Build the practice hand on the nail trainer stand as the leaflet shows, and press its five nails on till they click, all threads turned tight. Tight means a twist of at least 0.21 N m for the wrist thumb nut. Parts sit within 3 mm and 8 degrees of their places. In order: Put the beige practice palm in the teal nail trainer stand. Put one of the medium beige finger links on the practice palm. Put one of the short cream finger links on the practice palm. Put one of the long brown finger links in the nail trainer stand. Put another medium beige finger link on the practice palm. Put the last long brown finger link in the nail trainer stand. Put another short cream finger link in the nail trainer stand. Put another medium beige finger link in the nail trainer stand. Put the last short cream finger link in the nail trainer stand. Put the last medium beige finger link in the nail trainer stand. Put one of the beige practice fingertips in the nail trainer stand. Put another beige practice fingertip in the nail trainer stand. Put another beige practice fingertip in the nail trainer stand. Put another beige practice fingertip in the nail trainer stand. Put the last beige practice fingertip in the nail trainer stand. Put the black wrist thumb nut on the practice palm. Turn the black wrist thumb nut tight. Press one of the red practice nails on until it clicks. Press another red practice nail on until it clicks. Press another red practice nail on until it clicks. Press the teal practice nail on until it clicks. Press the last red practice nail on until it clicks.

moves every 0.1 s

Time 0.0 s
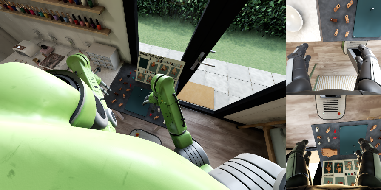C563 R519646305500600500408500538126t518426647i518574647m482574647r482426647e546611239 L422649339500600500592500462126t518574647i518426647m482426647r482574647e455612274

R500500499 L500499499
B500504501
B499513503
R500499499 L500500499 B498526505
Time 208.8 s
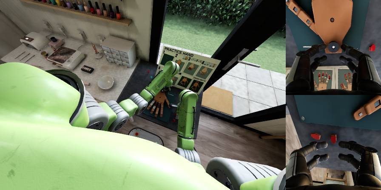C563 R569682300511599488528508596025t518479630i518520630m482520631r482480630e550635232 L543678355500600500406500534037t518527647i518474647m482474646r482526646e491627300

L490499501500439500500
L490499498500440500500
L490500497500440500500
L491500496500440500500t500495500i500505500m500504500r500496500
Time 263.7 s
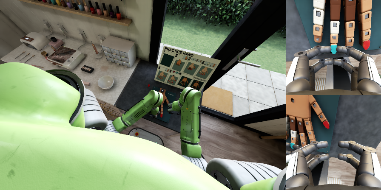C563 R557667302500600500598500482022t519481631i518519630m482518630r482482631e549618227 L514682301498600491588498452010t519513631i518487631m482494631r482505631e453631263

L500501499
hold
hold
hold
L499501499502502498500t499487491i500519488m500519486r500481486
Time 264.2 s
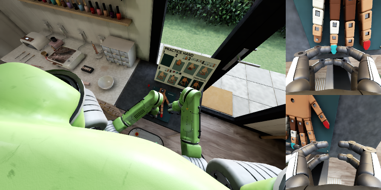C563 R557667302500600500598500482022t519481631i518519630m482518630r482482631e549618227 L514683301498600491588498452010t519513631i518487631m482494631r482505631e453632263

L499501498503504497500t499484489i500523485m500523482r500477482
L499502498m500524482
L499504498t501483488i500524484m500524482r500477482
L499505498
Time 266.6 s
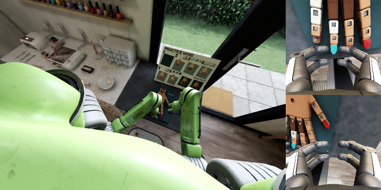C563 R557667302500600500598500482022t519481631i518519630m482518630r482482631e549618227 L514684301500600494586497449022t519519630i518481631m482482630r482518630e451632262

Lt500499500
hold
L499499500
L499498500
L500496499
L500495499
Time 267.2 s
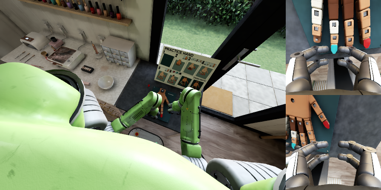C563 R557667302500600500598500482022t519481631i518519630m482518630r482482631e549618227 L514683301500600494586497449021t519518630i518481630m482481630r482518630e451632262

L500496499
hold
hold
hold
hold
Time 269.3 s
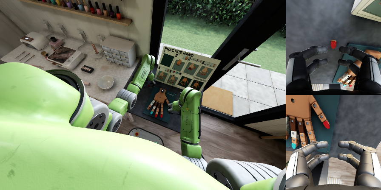C563 R557667302500600500598500482022t519481631i518519630m482518630r482482631e549618226 L512681366505599484597491479025t519520631i518480630m482479631r482520630e476622306

hold
hold
L501508498500501500500
L501517497500502500500t500496500i500503500m500503500r500497500
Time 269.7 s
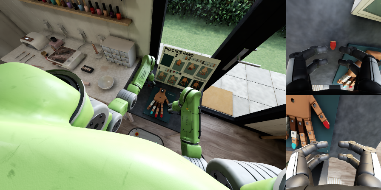C563 R557667302500600500598500482022t519481631i518519630m482518630r482482631e549618226 L512683366505599484597491478025t519520631i518480630m482479631r482520630e476623306

L501519497t500494500i500505500m500505500r500495500
L500514498m500505500
L500507499t500497500i500505500m500505500r500495500
Lt500498500i500505500m500505500r500495500
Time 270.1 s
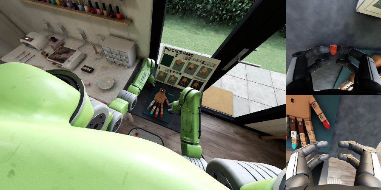C563 R557667302500600500598500482022t519481631i518519630m482518630r482482631e549618226 L513689366505599484597491477014t519515631i518485631m482485631r482514630e476624306

Lt500502500i500501500m500505500r500495500
Li500499500m500505500r500495500
Lt500502500m500505500r500495500
Lm500505500r500495500
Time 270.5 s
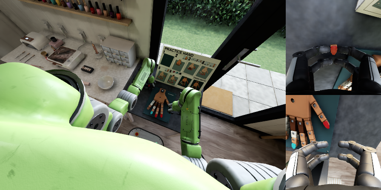C563 R557667302500600500598500482022t519481631i518519630m482518630r482482631e549618226 L513689366505599484597491477016t519517631i518485631m482491631r482508631e476624306

Lm500505500r500495500
Lt500496499i500504499m500502499r500498499
Lt500493497i500509496m500507495r500494495
Lt500494500i500505500m500503500r500497500
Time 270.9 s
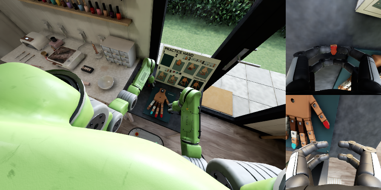C563 R557667302500600500598500482022t519481631i518519630m482518630r482482631e549618226 L513689366505599484597491477012t519514630i518486630m482494630r482506630e476624306

Lt500498499i500503498m500504498r500496498
Lt500495497i500508495m500508495r500492495
L499498499t500492495i500513492m500513492r500487492
L499488499m500512492
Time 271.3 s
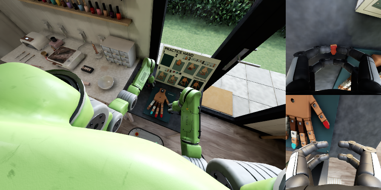C563 R557667302500600500598500482022t519481631i518519630m482518630r482482631e549618226 L513688366505599484597491477011t519513630i518486631m482494630r482505630e476624305

L499477495500501500500t500492496i500513493m500513492
L498472481500504500500
L496474464500508500500
L495483448500512500500
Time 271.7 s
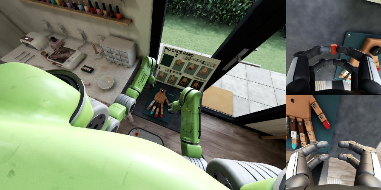C563 R557667302500600500598500482022t519481631i518519630m482518630r482482631e549618226 L511678356505599485595491470011t519513630i518486631m482494630r482505630e474624299

L494491439499514500500
L493496434499515500500
L493497435499516501500
L493498436498516501500
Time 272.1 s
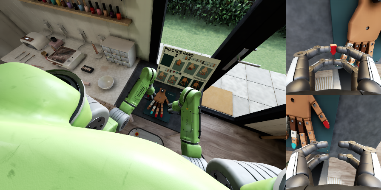C563 R557667302500600500598500482022t519481631i518519630m482518630r482482631e549618227 L509675331501599485587492451011t519513630i518486631m482494630r482505630e466626279

Re500501500 L493499440498514501500e476491460
L494502447498512500500
L496506457499510500500
L497512473499506500500
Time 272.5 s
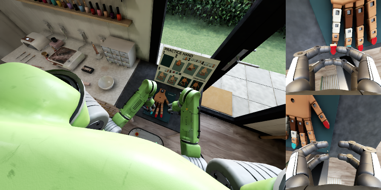C563 R557669302500600500598500482022t519481631i518519630m482518630r482482631e549619227 L507678311498599485578492438011t519513630i518486631m482494630r482505630e457625265

L499514488499503500500
L499511496
hold
hold
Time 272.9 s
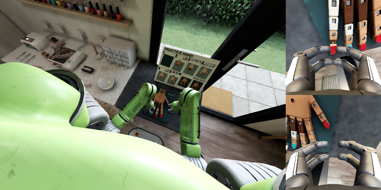C563 R557669302500600500598500482022t519481631i518519630m482518630r482482631e549619227 L506682309498599484577491437011t519513630i518486631m482494630r482505630e455627263

hold
L501502501499500499500i500514492
L503504503
L503504503
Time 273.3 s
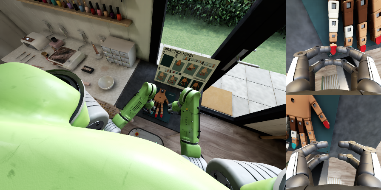C563 R557668302500600500598500482022t519481631i518519630m482518630r482482631e549619227 L507683310499599483577490437011t519513630i518486631m482494630r482505630e456627264

L501502502499500500500
L500501501
L500501500
L500501498
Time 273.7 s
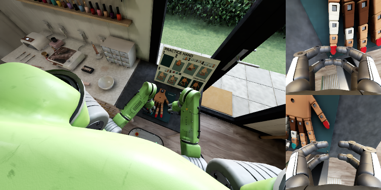C563 R557669302500600500598500482022t519481631i518519630m482518630r482482631e549619227 L507684311499598482577489437011t519513630i518486631m482494630r482505630e457627265

L501501498
L500501499
L499501500
L499501499
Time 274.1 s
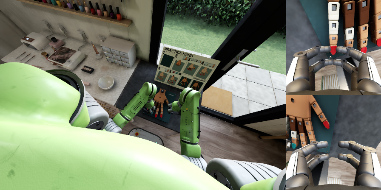C563 R557669302500600500598500482022t519481631i518519630m482518630r482482631e549619227 L507684310499598482577489437011t519513630i518486631m482494630r482505630e456628265

hold
hold
hold
L499500499501499499500t500489494i500520487m500518488r500482488
L499501499t500486491i500524482m500522483r500478483
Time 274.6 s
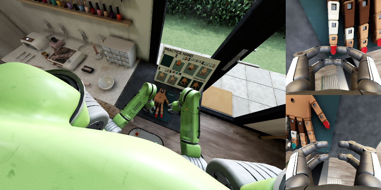C563 R557669302500600500598500482022t519481631i518519630m482518630r482482631e549619227 L507684310499598482577489437011t519513630i518486631m482494630r482505630e456628264

L499502498500499499500t500485491m500523483
L500503499i500525482r500477483
L500505499
L499506499
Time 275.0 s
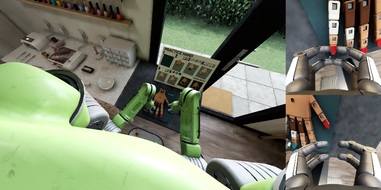C563 R557669302500600500598500482022t519481631i518519630m482518630r482482631e549619227 L508685310501598483577488438011t519513630i518486631m482495630r482505630e456628264

L499507499
L499508499
L499508499
hold
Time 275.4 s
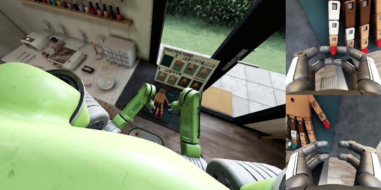C563 R557668302500600500598500482022t519481631i518519630m482518630r482482631e549619227 L508685311502599483577488438011t519513629i518486630m482495630r482504630e456629264

hold
L499503499t500484491i500525484
L499499499t500488493i500520488m500519487r500482487
L499499499t500496498i500507497m500507497r500493497
Lt500501499i500500499m500500501r500500501
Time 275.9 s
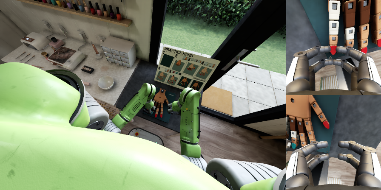C563 R557668302500600500598500482022t519481631i518519630m482518630r482482631e549619227 L507685310501598483577488438011t519513630i518486631m482494631r482505630e455628264

Lt500502500i500499500m500499500r500501500
Lt500502500i500498500m500499499r500501499
Lt500503500i500497500m500498499r500502499
Lt500506501i500494500m500494499r500506499
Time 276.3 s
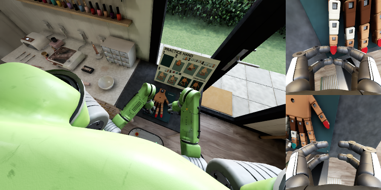C563 R557668302500600500598500482022t519481631i518519630m482518630r482482631e549619227 L507685310500598482577488438015t519515630i518484631m482492631r482507631e456628264

Lt500506501m500490500r500511500
Lt500502501i500498500m500491500r500510500
Lt500499500i500501500
hold
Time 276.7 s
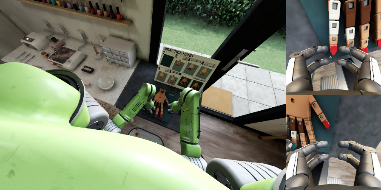C563 R557668302500600500598500482022t519481631i518519630m482518630r482482631e549619227 L507685310500598482577488438023t519519631i518480631m482483631r482517630e456628264

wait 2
L500499499
L500498499
L500496499
L500494500
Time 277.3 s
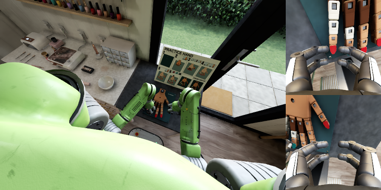C563 R557668302500600500598500482022t519481631i518519630m482518630r482482631e549619227 L507684310500598482577488438021t519518630i518481631m482482631r482518630e456628264

hold
hold
hold
hold
R510499507500502500500 L499488501
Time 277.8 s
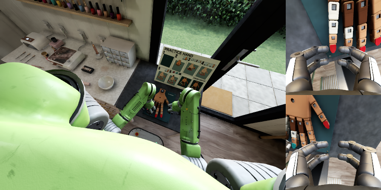C563 R557668302500600500598500482022t519481631i518519630m482518630r482482631e549619227 L507683310500598482577488438021t519518630i518481631m482482631r482518630e456628264

R522498515500503500500 L498478504
R534496523500505500500 L496475518502498500500
R541496527500507500500 L494479533503496500500
R550495527501509499500 L491484547503495500500
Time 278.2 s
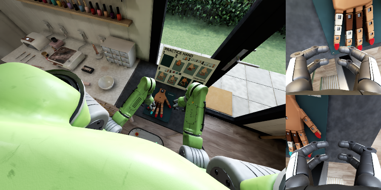C563 R569668311499600499597501475022t519481631i518519630m482518630r482482631e552618238 L506674317501599485579490439021t519518630i518481631m482482631r482518630e458624267

R554494522501510499500 L489488554503494501500
R551494509501510499500 L485490557505493501500
R543494497501510499500 L481490555506492501500
R532495491500508499500 L475489550506492501500
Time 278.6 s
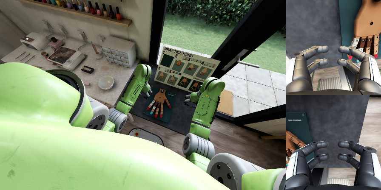C563 R589666315499600500592501462022t519481631i518519630m482518630r482482631e557617246 L500670340502599490585493447021t519518630i518481631m482482631r482518630e464621278

R521496491500505499500 L470488543507492502500
R510497495500503499500 L470490533506492502500
R503499498 L472492525505493502500
L478494517504495501500
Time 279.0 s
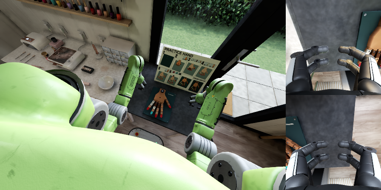C563 R596665313500600500590500457022t519481631i518519630m482518630r482482631e559616247 L489666355501600497590498456021t519518630i518481631m482482631r482518630e464620286

L485495511504496501500
L492497505
hold
hold
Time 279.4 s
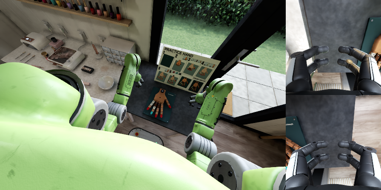C563 R596665313500600500590500457022t519481631i518519630m482518630r482482631e559616246 L484665359500600500591500459021t519518630i518481631m482482631r482518630e464620286

hold
hold
hold
hold
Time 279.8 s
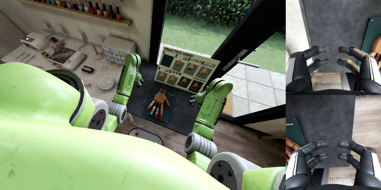C563 R596665313500600500590500457022t519481631i518519630m482518630r482482631e559616246 L484665358500600500591500459021t519518630i518481631m482482631r482518630e464620286

hold
hold
hold
hold
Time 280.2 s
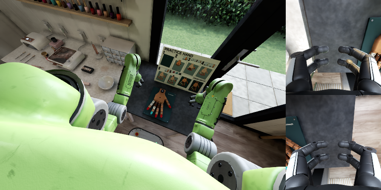C563 R596665313500600500590500457022t519481631i518519630m482518630r482482631e559616247 L485665358500600500591500459021t519518630i518481631m482482631r482518630e464620286

done
